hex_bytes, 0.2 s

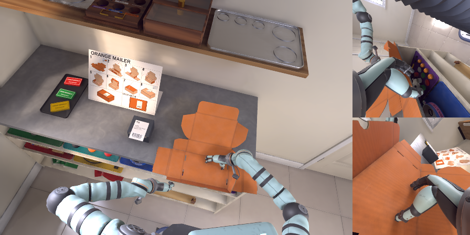R 305 1093 410, -2 100 2, -90 -2 43, 76, tips 12 -5 104, 18 83 106, 4 83 105. L 36 1092 303, 7 86 50, -99 0 15, 45, tips 13 -11 104, 18 -68 105, 4 -68 105. Base. Camera 1967, 8 84 54, 100 -9 0

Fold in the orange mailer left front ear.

8057FE7FD8008008000D180080080080080080080080080071C82E8237C488081370E800800800800800800800800800800800800
